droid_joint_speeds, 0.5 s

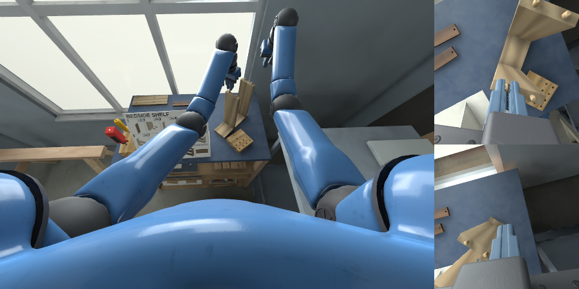R joints 5 63 57 1 -98 -1, 793 -276 1221, 37 -2 -93, -6 -100 0, 0. L joints -26 59 56 3 -101 -10, 695 -93 1168, 21 -15 -97, -59 -80 0, 6. Torso joints 770. Base. Head -2 62. Camera 94 -2 1677, 47 -2 -88, -4 -100 0

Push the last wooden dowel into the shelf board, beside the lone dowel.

[0.00, 0.01, -0.03, 0.00, 0.02, 0.00, 1.00, 0.00, 0.00, -0.05, 0.00, 0.05, 0.00, 1.00, -0.001, 0.000, 0.000, 0.000, 0.00, 0.00]
